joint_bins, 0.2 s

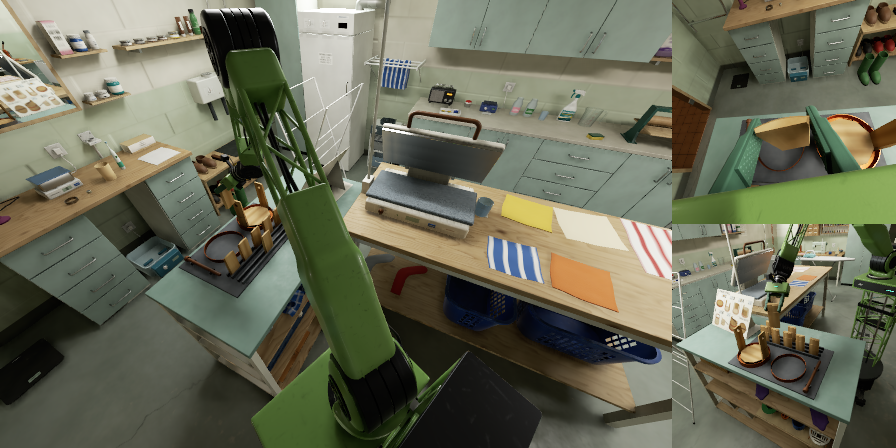R joints 12 45 107 -70 -36 35, 981 -53 335, 66 43 -61, 54 -84 0, 56. Torso joints 887. Base. Camera 2 141 952, 54 -47 -70, -66 -75 0

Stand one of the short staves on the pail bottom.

131 138 99 96 128 158 117 128 128 128 128
